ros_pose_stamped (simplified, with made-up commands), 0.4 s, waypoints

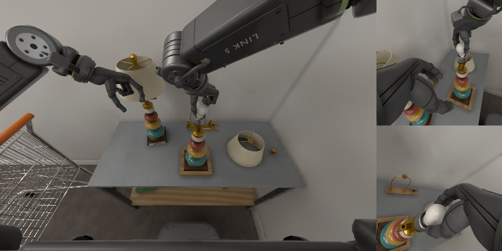R 455 -38 387, -1 0 -100, 75 -66 0, 41, tips 13 11 104, 21 65 105, 5 66 105, -8 33 52, -18 33 47. L 430 167 425, -32 -36 -88, -75 67 -1, 47, tips 12 -9 105, 20 -69 105, 5 -69 105, -8 -34 55, -18 -32 50. Base. Head 0 48. Camera 133 3 657, 67 0 -74, 0 -100 0
right_pose: {position: {x: 0.4547, y: -0.0383, z: 0.3874}, orientation: {x: -0.911, y: -0.412, z: 0.005, w: 0.001}}
right_gripper: {position: 0.0413}
right_thumb: {thumb_x: 0.0129, thumb_y: 0.0113, thumb_z: 0.1045}
right_index: {index_x: 0.0205, index_y: 0.0648, index_z: 0.1054}
right_middle: {middle_x: 0.0052, middle_y: 0.0656, middle_z: 0.1053}
right_ring: {ring_x: -0.0081, ring_y: 0.0333, ring_z: 0.0522}
right_little: {little_x: -0.0179, little_y: 0.0329, little_z: 0.0468}
left_pose: {position: {x: 0.4295, y: 0.1669, z: 0.4245}, orientation: {x: 0.395, y: -0.884, z: 0.104, w: 0.226}}
left_gripper: {position: 0.0472}
left_thumb: {thumb_x: 0.0124, thumb_y: -0.0091, thumb_z: 0.1047}
left_index: {index_x: 0.0200, index_y: -0.0690, index_z: 0.1054}
left_middle: {middle_x: 0.0055, middle_y: -0.0687, middle_z: 0.1055}
left_ring: {ring_x: -0.0080, ring_y: -0.0343, ring_z: 0.0549}
left_little: {little_x: -0.0181, little_y: -0.0325, little_z: 0.0497}
base: {forward: 0.0000, left: 0.0000, turn_left: 0.000}
head: {pan: 0.001, tilt: 0.836}

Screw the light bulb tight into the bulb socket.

right_pose: {position: {x: 0.4535, y: -0.0384, z: 0.3881}, orientation: {x: -0.568, y: -0.823, z: 0.002, w: 0.002}}
right_gripper: {position: 0.0460}
right_thumb: {thumb_x: 0.0129, thumb_y: 0.0090, thumb_z: 0.1044}
right_index: {index_x: 0.0205, index_y: 0.0672, index_z: 0.1054}
right_middle: {middle_x: 0.0052, middle_y: 0.0681, middle_z: 0.1053}
right_ring: {ring_x: -0.0081, ring_y: 0.0333, ring_z: 0.0542}
right_little: {little_x: -0.0179, little_y: 0.0329, little_z: 0.0478}
left_pose: {position: {x: 0.4292, y: 0.1664, z: 0.4247}, orientation: {x: 0.395, y: -0.884, z: 0.104, w: 0.226}}
left_gripper: {position: 0.0473}
left_index: {index_x: 0.0200, index_y: -0.0684, index_z: 0.1054}
left_middle: {middle_x: 0.0055, middle_y: -0.0685, middle_z: 0.1054}
left_ring: {ring_x: -0.0080, ring_y: -0.0343, ring_z: 0.0550}
left_little: {little_x: -0.0176, little_y: -0.0325, little_z: 0.0496}
base: {forward: 0.0000, left: 0.0000, turn_left: -0.001}
